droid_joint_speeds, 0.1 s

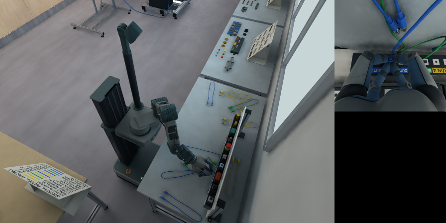R joints -52 99 41 113 -38 -8 -91, 632 -78 72, 76 7 -64, 39 75 54, 7, tips 0 -18 156, 18 0 156, 0 8 154, -9 0 154. Torso joints 580. Base. Camera 589 -611 1385, -27 53 -81, 90 44 -1

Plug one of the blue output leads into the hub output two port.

[0.01, -0.09, 0.04, -0.06, 0.04, -0.03, 0.06, 1.00, 0.000, 0.000, 0.000, 0.000, 0.000, 0.000, 0.000, 0.000, 0.000, 0.000, 0.000, 0.000, 0.000, 0.000, 0.000, 0.00]
